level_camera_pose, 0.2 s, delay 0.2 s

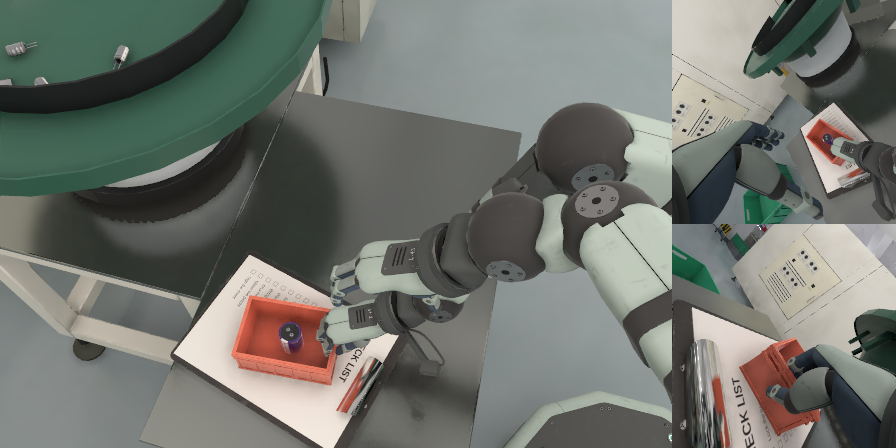R -38 881 337, -33 94 0, -94 -33 -9, 0, tips 15 31 104, 19 45 105, 3 41 105, -11 39 102. L 34 588 287, 0 100 0, 96 0 -28, 81, tips 13 10 103, 18 -89 104, 3 -89 105, -11 -90 102. Camera 920, -3 84 54, 100 4 0
R491720334467594500406467491000t500500500i500500500m500500500r500500500 L508647322500600500596500472081t500500500i500500500m500500500r500500500

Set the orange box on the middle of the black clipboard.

R491721334467594501406467491002t500499500i498502500m502502500r500502500
